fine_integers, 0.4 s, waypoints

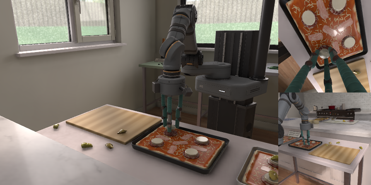R 544 152 50, 0 0 -100, 78 63 0, 39. Base. Camera 1102 749 421, -54 -79 -28, -82 57 -2
54393,15215,5038,-13559,-28339,83,3932,0,0,0

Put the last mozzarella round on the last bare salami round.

54408,15251,3770,-13565,-28329,93,5239,-2,5,1
